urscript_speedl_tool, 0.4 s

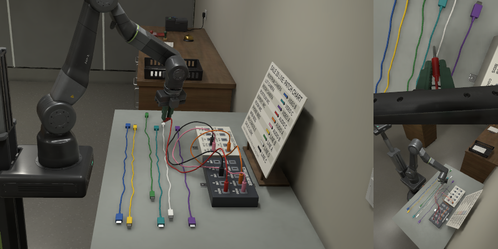R -42 677 1643, -14 95 26, 89 1 46, 12. Base. Camera 1664, 2 39 92, 100 -6 0

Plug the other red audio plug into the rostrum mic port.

speedl(in_tool([-0.133, 0.207, -0.137, -0.04, -0.91, 0.44]), a=5)
rq_move(255)
set_base([0.000, 0.000, 0.000])
